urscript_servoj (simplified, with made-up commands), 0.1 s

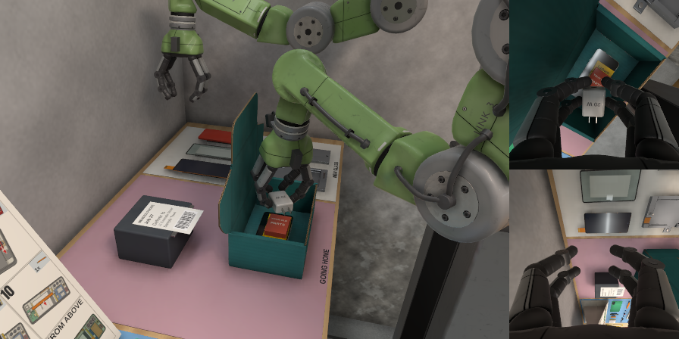R joints 6 0 57 54 130 145 -61, 539 -209 1017, 0 14 -99, -100 0 0, 47, tips 18 -32 147, 18 31 146, -18 31 146, -18 -31 146. L joints -45 -42 37 109 145 113 -140, 262 8 913, 11 -15 -98, -85 -53 -2, 13, tips 18 17 144, 18 -11 143, -18 -24 146, -18 23 146. Torso joints 833. Base. Camera 172 664 1342, 18 -85 -50, -97 -22 3
right: servoj([0.0991, 0.0038, 0.9967, 0.9390, 2.2773, 2.5344, -1.0616])
right: rq_move(160)
right: set_thumb([0.018, -0.032, 0.147])
right: set_index([0.018, 0.031, 0.146])
right: set_middle([-0.018, 0.031, 0.146])
right: set_ring([-0.018, -0.031, 0.146])
left: servoj([-0.7817, -0.7360, 0.6461, 1.8961, 2.5222, 1.9723, -2.4442])
left: rq_move(229)
left: set_thumb([0.018, 0.017, 0.144])
left: set_index([0.018, -0.011, 0.143])
left: set_middle([-0.018, -0.024, 0.146])
left: set_ring([-0.018, 0.023, 0.146])
set_torso([0.833])
set_base([0.000, 0.000, 0.0000])

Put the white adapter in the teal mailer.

right: set_index([0.018, 0.032, 0.146])
right: set_ring([-0.018, -0.032, 0.147])
left: servoj([-0.7889, -0.6616, 0.5774, 1.8067, 2.5973, 1.8632, -2.4205])
left: rq_move(230)
left: set_thumb([0.018, 0.018, 0.144])
left: set_middle([-0.018, -0.012, 0.143])
left: set_ring([-0.018, 0.012, 0.143])
set_base([0.000, 0.000, -0.0001])
